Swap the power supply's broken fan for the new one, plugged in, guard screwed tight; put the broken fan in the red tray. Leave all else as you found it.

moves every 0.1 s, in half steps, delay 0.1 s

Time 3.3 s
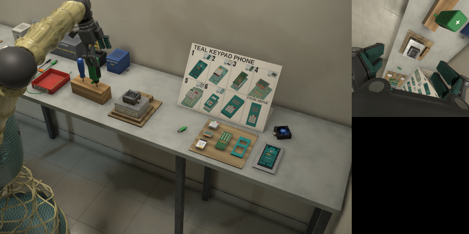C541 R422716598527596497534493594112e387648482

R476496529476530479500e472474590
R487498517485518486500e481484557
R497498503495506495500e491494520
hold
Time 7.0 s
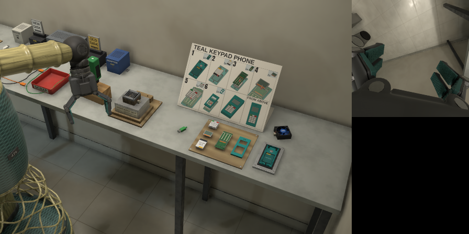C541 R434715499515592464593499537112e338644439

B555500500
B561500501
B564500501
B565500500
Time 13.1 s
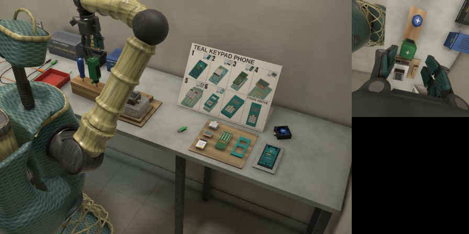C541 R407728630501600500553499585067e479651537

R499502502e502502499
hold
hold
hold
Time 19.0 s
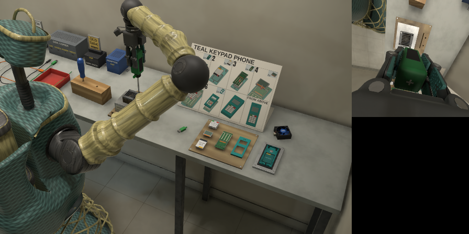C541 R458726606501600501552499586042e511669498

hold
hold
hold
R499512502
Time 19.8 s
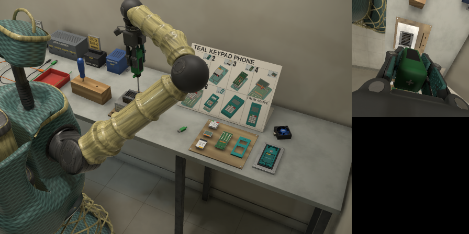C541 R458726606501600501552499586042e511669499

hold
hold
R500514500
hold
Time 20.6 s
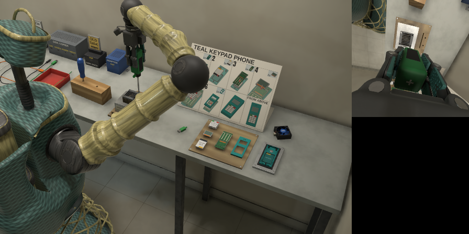C541 R458725606501600501552499586042e511669498

hold
R499514502
hold
hold
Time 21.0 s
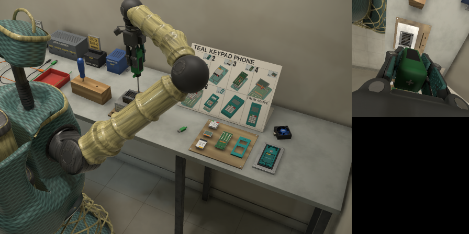C541 R458725606501600501552499586042e511669498

hold
R500494500
R498474499
R485468496
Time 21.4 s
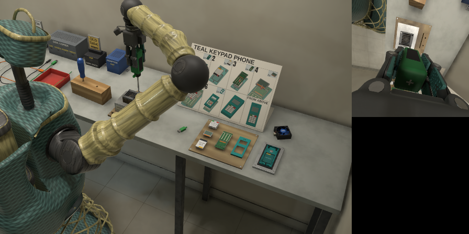C541 R458724606500600501552499586042e510669498

R468478489
R450494485
R441504480
R441506480
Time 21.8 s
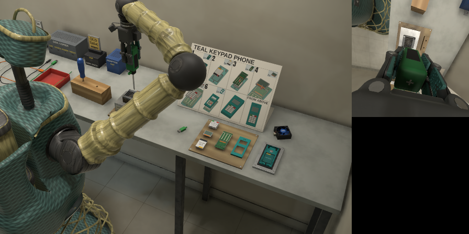C541 R450721604501600501551499586042e507665498

R452504485e497496512
R475502492e506506510
R494500498
hold
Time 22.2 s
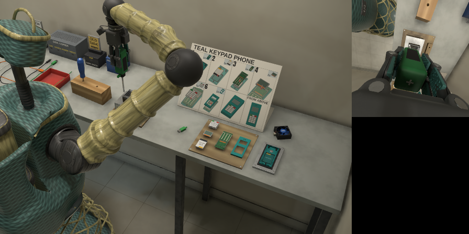C541 R442722601501600501551499586042e507665500

hold
R498506499
R497514497
R497516497
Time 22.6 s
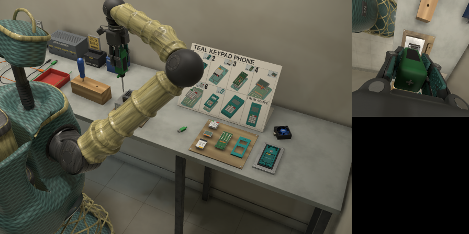C541 R442723601500600501551499586042e507665500

R498514499
R500514500
R500512500
R498512499
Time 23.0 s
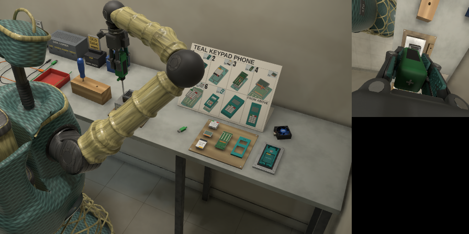C541 R442726601501600501551499586042e507665500

hold
hold
hold
hold
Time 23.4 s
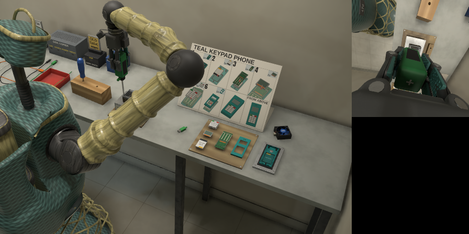C541 R442726600501600501552498586042e507665500

R499510502
hold
hold
hold
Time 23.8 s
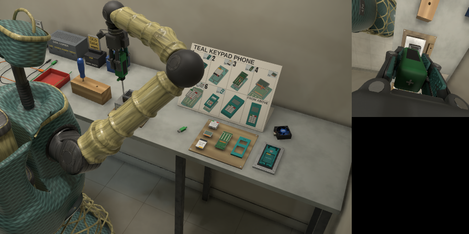C541 R442726601501600501552499586042e507665500

hold
hold
hold
R500510500
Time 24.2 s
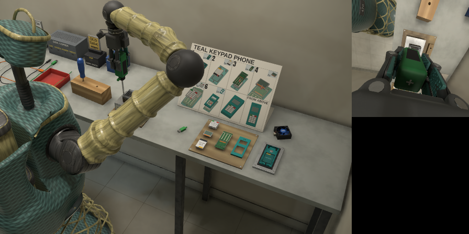C541 R442726601501600501552499586042e507665500

hold
hold
hold
hold
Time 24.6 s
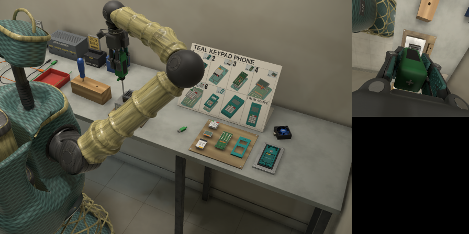C541 R442726600501600501552499586042e507665500

hold
hold
hold
R499512502
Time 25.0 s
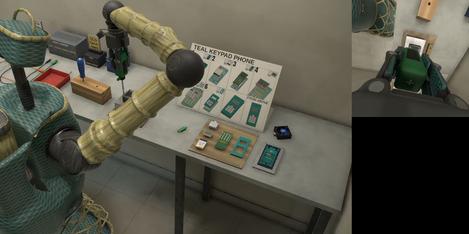C541 R442726600501600501552498586042e507665500

hold
hold
hold
hold
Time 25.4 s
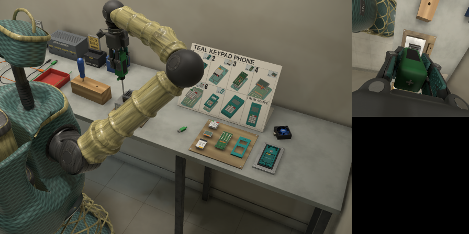C541 R442725601501600501552499586042e507665500

hold
hold
hold
R500514500
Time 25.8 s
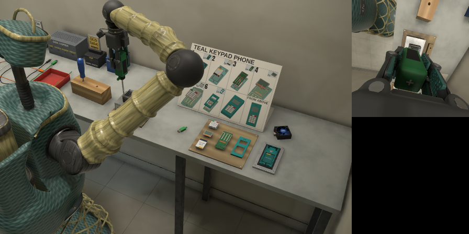C541 R442725601501600501552499586042e507665500

hold
hold
hold
hold
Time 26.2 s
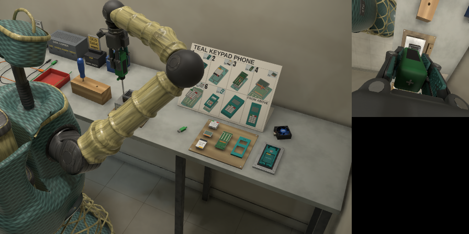C541 R442725601501600501552498586042e507665500

hold
hold
hold
R500488500
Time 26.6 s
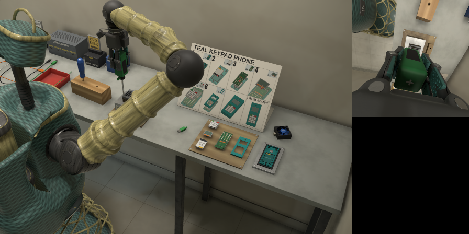C541 R442725601501600501552498586042e507665500

R498462501
R490450508
R479460515
R463488530
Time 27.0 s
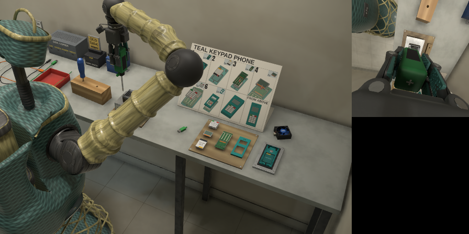C541 R440718601500600501551499586042e504663501

R450512543
R437524552
R430528556
R429528560
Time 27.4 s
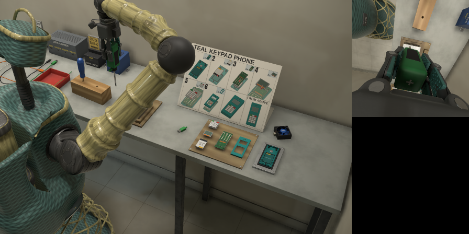C541 R429721611501600500551499586042e496657516

R429530560
R429530558
R432526555
R445522546
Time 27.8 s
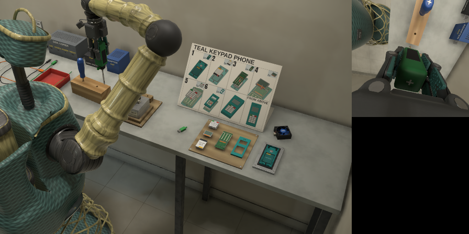C541 R414728624501600500551499586042e486654533

R460516533
R479506517e482496520
Re493496504
hold
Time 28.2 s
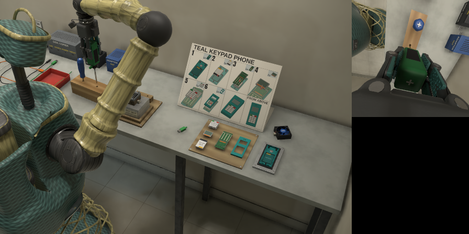C541 R406731631500600501551499586042e482654539

hold
hold
R498498499
R498506499
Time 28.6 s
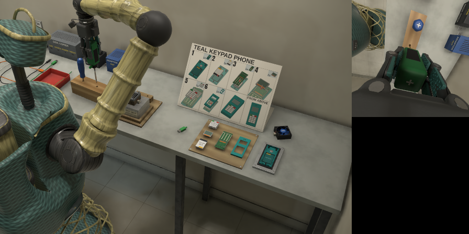C541 R406731630500600501551499586042e482654539

R499520498
R500530500
R500532500
R499540498
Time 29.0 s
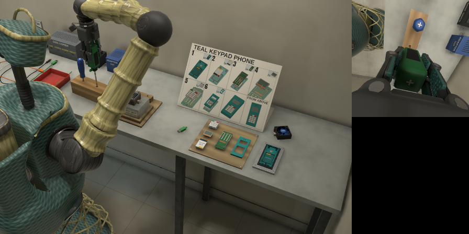C541 R406736630500600501551499586042e482654540

R498552499
R500558500e501510519
R500556500e500510516
R499542498500500500525e501508513
